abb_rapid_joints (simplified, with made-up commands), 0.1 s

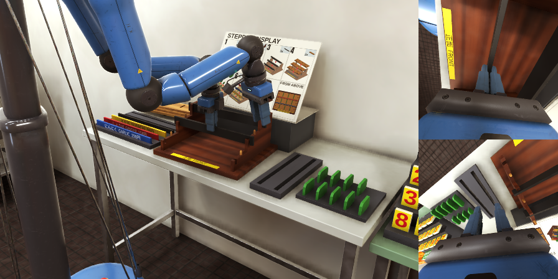R joints 10 7 107 2 -100 -8, 514 -282 213, 24 -1 -97, 2 100 0, 30. L joints -34 19 74 -4 -90 -32, 486 -41 113, 7 4 -100, 91 40 8, 7. Torso joints 845. Base. Camera -240 -1192 636, 49 78 -39, 85 -53 0
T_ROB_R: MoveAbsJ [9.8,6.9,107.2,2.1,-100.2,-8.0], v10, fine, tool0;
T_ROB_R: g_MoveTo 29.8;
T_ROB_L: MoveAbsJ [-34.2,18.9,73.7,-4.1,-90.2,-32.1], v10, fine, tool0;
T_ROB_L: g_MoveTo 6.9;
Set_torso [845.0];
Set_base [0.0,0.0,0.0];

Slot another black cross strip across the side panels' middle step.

T_ROB_R: MoveAbsJ [9.8,7.0,107.0,2.1,-100.2,-8.0], v10, fine, tool0;
T_ROB_L: MoveAbsJ [-33.0,19.8,71.4,-1.6,-90.2,-33.4], v100, fine, tool0;
T_ROB_L: g_MoveTo 0.0;
